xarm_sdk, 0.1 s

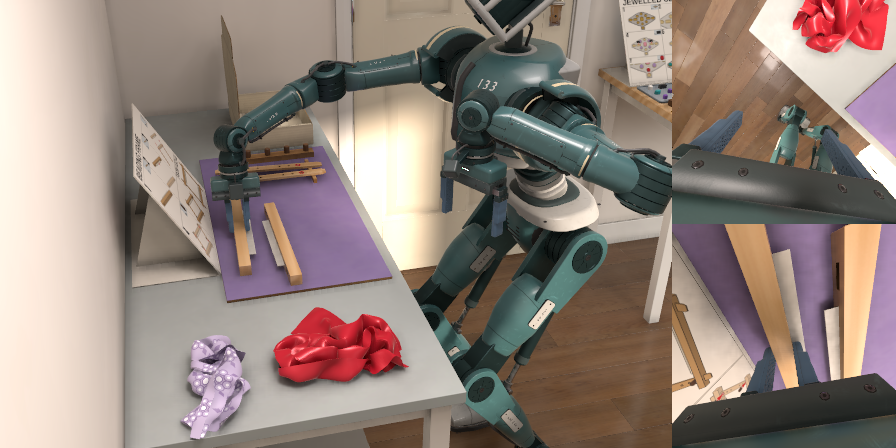R 630 -160 37, 4 20 -98, -99 17 0, 25. L 298 337 247, -1 0 -100, 34 -94 0, 110. Base. Camera 958 1475 971, -29 -82 -49, -94 34 -2
right.set_servo_cartesian([629.9, -159.6, 36.5, -179.8, 12.0, -99.5])
right.set_gripper_position(195)
left.set_servo_cartesian([298.0, 336.7, 246.8, -179.8, 0.4, 20.2])
left.set_gripper_position(850)
base.move(0.0, 0.0, 0.0)

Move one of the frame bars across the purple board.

right.set_servo_cartesian([629.9, -159.5, 35.5, -179.8, 11.8, -99.5])
right.set_gripper_position(288)
left.set_servo_cartesian([298.0, 336.9, 246.6, -179.8, 0.4, 20.2])
